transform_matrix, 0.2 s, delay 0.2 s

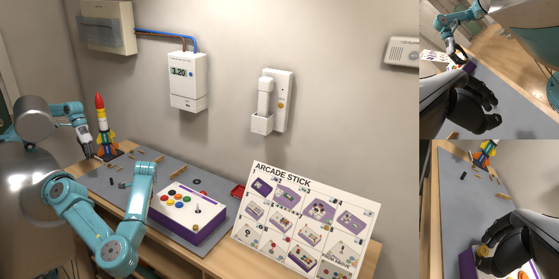R 370 -334 95, 0 0 -100, 72 69 0, 26, tips 14 26 124, 24 67 125, 7 67 125. L 387 76 143, 0 0 -100, 18 98 0, 15, tips 15 -32 124, 24 -62 125, 6 -61 125. Base. Camera -238 -1089 842, 71 53 -46, 59 -80 -1
right matrix: -0.691 0.723 -0.001 0.370 0.723 0.691 0.002 -0.334 0.002 0.000 -1.000 0.095; gripper: 0.026; thumb: 0.014 0.026 0.124; index: 0.024 0.067 0.125; middle: 0.007 0.067 0.125
left matrix: -0.984 0.178 0.000 0.387 0.178 0.984 0.001 0.076 0.000 0.001 -1.000 0.143; gripper: 0.015; thumb: 0.015 -0.032 0.124; index: 0.024 -0.062 0.125; middle: 0.006 -0.061 0.125
base: 0.000 0.000 0.000

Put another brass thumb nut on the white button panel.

right matrix: -0.691 0.723 -0.001 0.374 0.723 0.691 0.002 -0.328 0.002 0.001 -1.000 0.120; gripper: 0.025; thumb: 0.015 0.027 0.125; index: 0.024 0.068 0.125
left index: 0.024 -0.061 0.126
